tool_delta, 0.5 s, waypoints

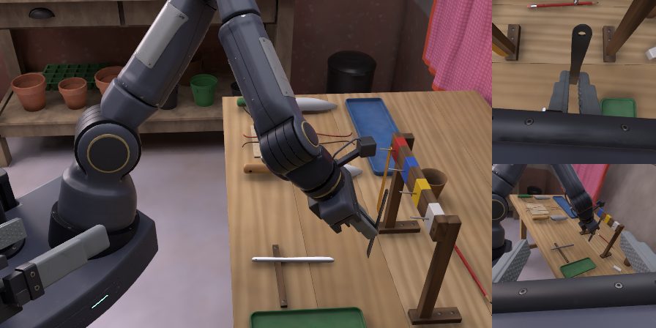R -177 346 354, 54 21 82, 82 -35 -45, 110. L 208 627 666, 63 77 4, 1 5 -100, 10. Camera 773, 0 60 80, 100 0 0

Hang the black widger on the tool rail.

R500500500 L513499511500501494490
